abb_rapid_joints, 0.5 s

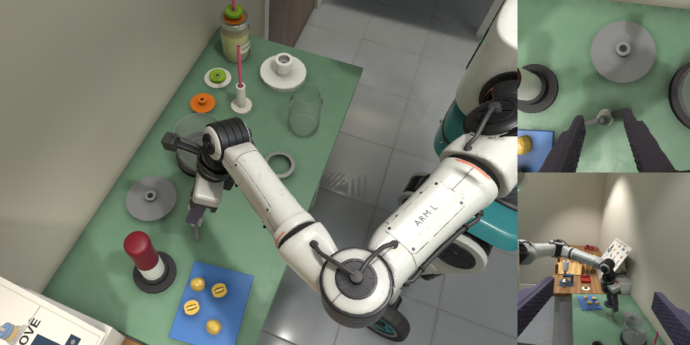R joints 49 35 1 114 -59 84 -20, 373 -109 473, 0 99 -13, 100 0 -1, 128. L joints 53 79 -59 104 -114 76 57, 469 485 80, 27 17 -95, 51 -86 -1, 49. Torso joints 382. Base. Camera 125 742 897, 30 -42 -86, -82 -58 0
T_ROB_R: MoveAbsJ [48.9,35.3,1.1,113.9,-59.2,84.2,-19.9], vmax, fine, tool0;
T_ROB_R: g_MoveTo 128.0;
T_ROB_L: MoveAbsJ [52.6,78.8,-58.6,103.9,-113.6,76.2,56.5], vmax, fine, tool0;
T_ROB_L: g_MoveTo 49.3;
Set_torso [381.9];
Set_base [0.0,0.0,0.0];

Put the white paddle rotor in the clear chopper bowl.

T_ROB_L: MoveAbsJ [50.9,77.3,-59.5,101.2,-115.0,73.4,55.9], vmax, fine, tool0;
T_ROB_L: g_MoveTo 45.0;
Set_base [0.1,0.0,0.0];
